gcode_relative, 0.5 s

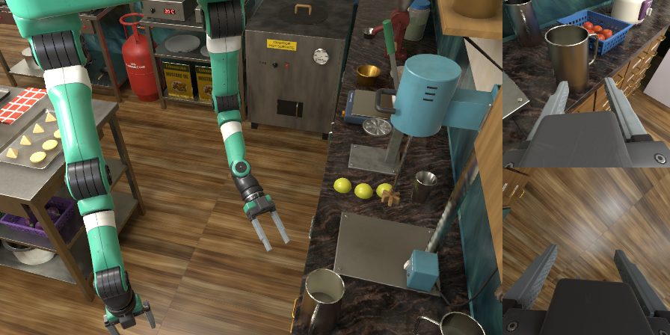R 388 -243 82, 0 0 -100, 0 -100 0, 80. L 351 193 176, 91 7 -40, 11 -99 9, 50. Base. Camera 954 -130 1121, -67 28 -69, 40 92 -2

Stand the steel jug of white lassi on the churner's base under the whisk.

T2 G91 G1 X70.4 Y27.6 Z28.8 A-0.5 B7.5 C16.2 S50.0
